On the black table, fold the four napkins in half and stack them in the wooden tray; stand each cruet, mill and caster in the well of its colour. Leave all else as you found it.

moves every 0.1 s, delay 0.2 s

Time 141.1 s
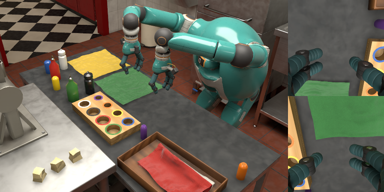C536 R486683568500600500576500565040t500471646i512528647m488528647e490643640 L519684528500600500424500435040t500529646i512472647m488472647e592638516

B487463496
B487465496
B488466496
B489468496
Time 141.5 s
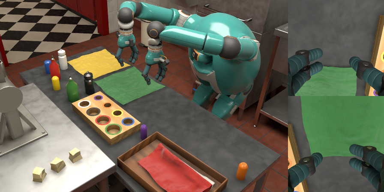C536 R479684585500600500577500564040t500471646i512528647m488528647e484643658 L512684545500600500423500436040t500529646i512472647m488472647e585638532

B489470496
B489471496
B490473496
B492475497
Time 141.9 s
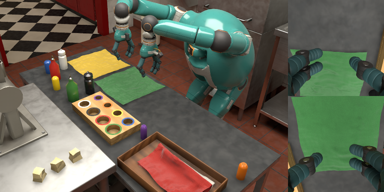C536 R474684601500600500578500563040t500471646i512528647m488528647e480643674 L506685561500600500422500437040t500529646i512472647m488472647e579638547

B493478497
B493480498
B493482498
B494484498
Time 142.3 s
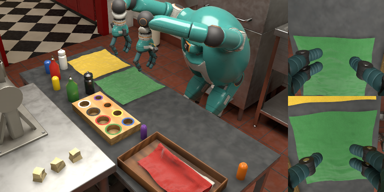C536 R470684614500600500579500562040t500471646i512528647m488528647e477643686 L501684573500600500421500438040t500529646i512472647m488472647e574638558

B495487498
B497490499
B498492499
B498494499
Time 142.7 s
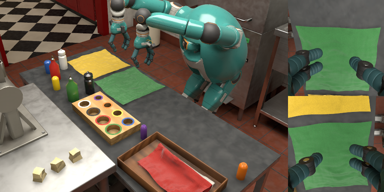C536 R467683622500600500579500561040t500471646i512528647m488528647e475643694 L499684581500600500421500439040t500529646i512472647m488472647e572638566

hold
hold
hold
hold
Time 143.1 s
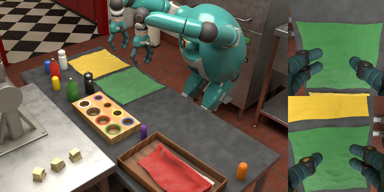C536 R466684625500600500579500561040t500471646i512528647m488528647e474643697 L498684584500600500421500439040t500529646i512472647m488472647e571638568

hold
hold
R500507499t500499500i500501500m500501500 L500507499t500501500i500499500m500499500
R499515498t500497500i500503500m500503500 L500515498t500503500i500497500m500497500
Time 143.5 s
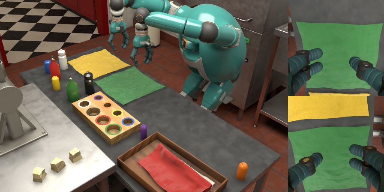C536 R466684624500600500579500561040t500471646i512528647m488528647e474643697 L498685583500600500421500439040t500529646i512472647m488472647e571638568

R497524496 L499524496
R497529495500499500500t500497500i500503500m500504500 L498529496500499500500t500504500i500496500m500496500
R497533495t500497500i500503500 L499532496
R497533495t500496500i500504500m500504500 L499533496500499500500t500504500i500496500m500496500
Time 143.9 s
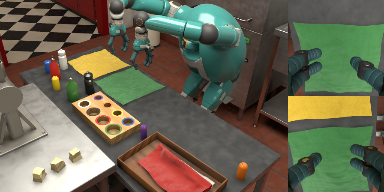C536 R466689623500600500579500561044t500469646i512530647m488530647e473645696 L498690582500600500421500439044t500531646i512470647m488470647e571640567

R497532495499499500500 L499533496
R496532496t500497500i500504500m500504500 L499533495t500504500i500496500m500496500
R496532496t500497500 L499532496
R497531495t500497500i500504500m500504500 L499531496500499500500t500503500i500496500m500496500
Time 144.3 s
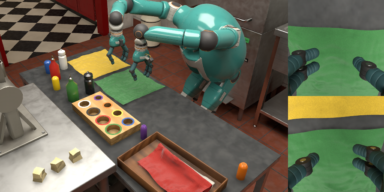C536 R465703621500600500578500562051t500465646i512533647m488533647e471652695 L497704581500600500422500438051t500535646i512467647m488467647e571647564

R498526496t500497500 L499525497
R498519497500499500500i500502500m500502500 L499519497i500498500m500498500
R499514499 L500515499t500501500
R500513500 L500513500
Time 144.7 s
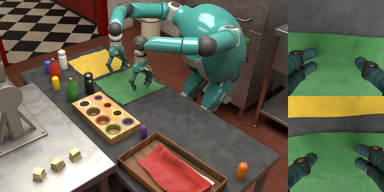C536 R463716619500600500578500563058t500462646i512537647m488537647e470659694 L497717579500600500422500437058t500538646i512463647m488463647e570653563

R500510500 L500510500
R500507500 L500507500
R500505500 L500505500
R500504500 L500504500
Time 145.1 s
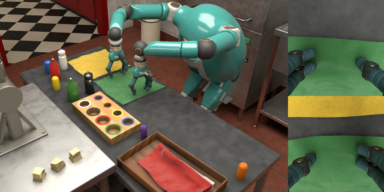C536 R463722619500600500578500563059t500461646i512538647m488538647e470662694 L497723579500600500422500437059t500538646i512462647m488462647e570655562

R500503500
R500502500
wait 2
R500502500t500505500i500495500m500495500 Lt500495500i500505500m500505500
R500503500 L500503500e500497500
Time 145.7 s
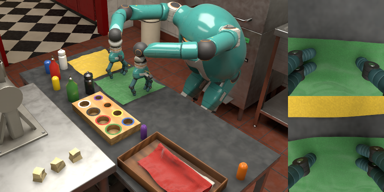C536 R463723619500600500578500563059t500461646i512537646m488538647e470662694 L497724579500600500422500437059t500539646i512462646m488463647e569656562

Rt500505500 Lt500495500
Rt500505500i500495500m500495500 Lt500495500i500505500m500505500
Rt500505500i500495500m500495500 Lt500495500m500505500
Rt500505500 Lt500495500i500505500
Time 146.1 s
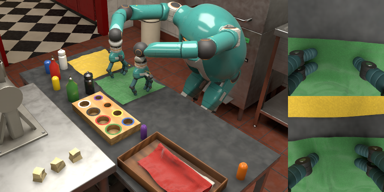C536 R463723619501600500577499563053t500466646i512536647m488536647e470663694 L498724579501600500422501437052t500534646i512465646m488465647e569655562

Rt500506500i500495500m500495500 Lt500495500
Rt500506500i500495500m500495500 Lt500494500m500505500
Rt500506500i500495500m500495500 Lt500494500i500505500m500505500
Rt500506500i500495500m500495500 Lt500494500i500500501m500501500
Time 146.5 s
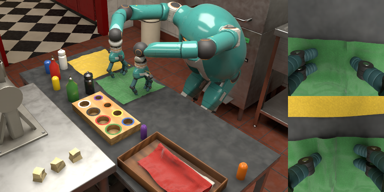C536 R463723619501600500577500563046t500470646i512533647m488534647e470663694 L497724579501600501422501437047t500529646i512466646m488466647e569655562

R499504500t500506500i500495500m500495500 L499504498t500494499i500499500
Rt500507499i500495500m500495500 Lt500494499
Rt500507499i500495500m500494500 L499504499t500494500
Rt500507499i500495500 Lt500495500m500501500
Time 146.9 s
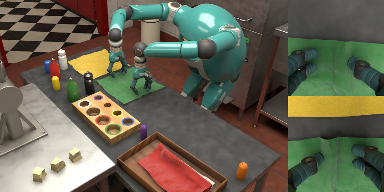C536 R463723619500600500577500563040t500474646i512530647m488533647e470662694 L497724579500600500422500437041t500524646i512466646m488465647e569655562

Rt500506500i500495500m500494500 Lt500495500
Rt500505500i500494500 Lt500494500m500501500
Rt500505500 Lm500501500
R498505499t500506500i500499500m500499500 Lt500494499
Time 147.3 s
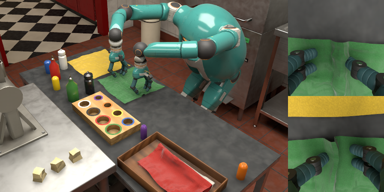C536 R464723619501600500577499563030t500482646i512528647m488531647e470663694 L497724579500600500422500437038t500520646i512465646m488465647e569655562

L501505500t500493499
Rt500505500 Lt500493499
Rt500506499 Lt500494499
Rt500506499i500498499 Lt500494499
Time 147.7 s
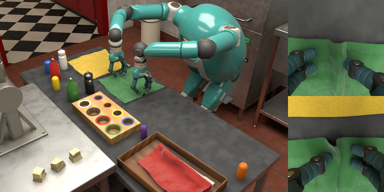C536 R463723619501600500578499563026t500487646i512529647m488529647e470663693 L497724579500600500422500437033t500515646i512465646m488465646e569655562

Rt500506497i500494498m500494498
Rt500515492i500485496m500485496 Lt500495500i500499500
Rt500523485i500476493m500477493 Lt500496500m500499500
Rt500523485i500476492m500477492 Lt500496500
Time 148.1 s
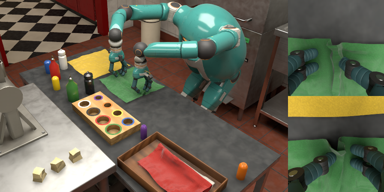C536 R463723619501600500577499563018t500493644i512528646m488528646e470663693 L497724579500600500422500437027t500510645i512466646m488466646e569655562

Rt500517490i500480494m500484495 Lt500495500
Rt500512494m500485495 Lt500495500
L501505500t500495500
Rt500513493i500483494m500484494 Lt500497498i500502500m500502500
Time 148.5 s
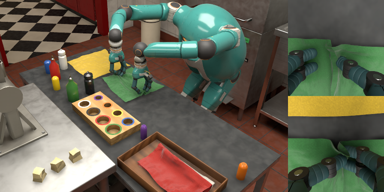C536 R463724619500600500577500563000t500507637i512517644m488516644e470663693 L497724579500600500422500437026t500507646i512464646m488465646e569655562

Rt500513492m500483494 Lt500486492i500512498m500512498
R499503501i500482493 L502504501t500476485i500521496m500521496
R499502501t500514491i500481492m500483494 Lt500474482i500524494m500524494
R499501500 L499501499t500482488i500520495m500519495
Rt500515490m500483493 Lt500490495i500513496m500513496
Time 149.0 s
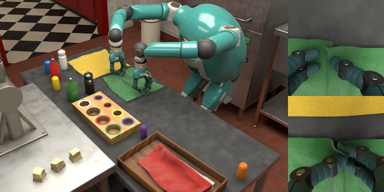C536 R463723619500600500578500563000t500507638i512517645m488515644e470663694 L497724579500600500422500437006t500495640i512472645m488473645e569655562

Ri500480492 L500498500
Li500512497m500513497
Lt500493495m500513496
Ri500480491m500482493 Li500513496
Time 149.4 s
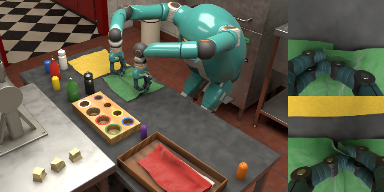C536 R463723619500600500578500563000t500508639i512517646m488515644e470662694 L497725579500600500422500437000t500484635i512483643m488483643e569655562

Rt500515489 Li500513496m500513495
hold
Rt500516489 Lt500491493i500513495
Lm500513495
hold
Ri500479491
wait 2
R499500501 L499498500
R499497501 L499496499
R499494500 L499493499
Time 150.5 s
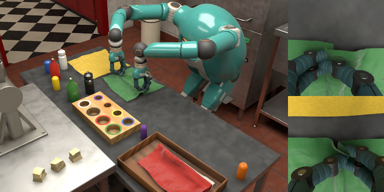C536 R463723619500600500578500563000t500508639i512517646m488515645e470662694 L497724579500600500422500437000t500485636i512485644m488485644e570655562

R500492500m500482492 L500492499
R500490500 L500491499
R500490500 L499491499
R500490500 L499490499
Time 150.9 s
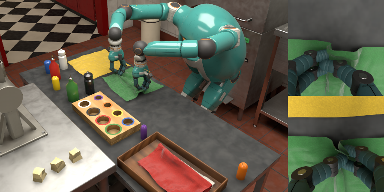C536 R463721619500600500578500563000t500508639i512517646m488514645e470661694 L497722578500600500422500437000t500485636i512485644m488485644e570654562

R500491500 L499491500
R500493500 L500493500t500516509i500499503m500500503
R500495500 L500495500
R500497500 Li500500502
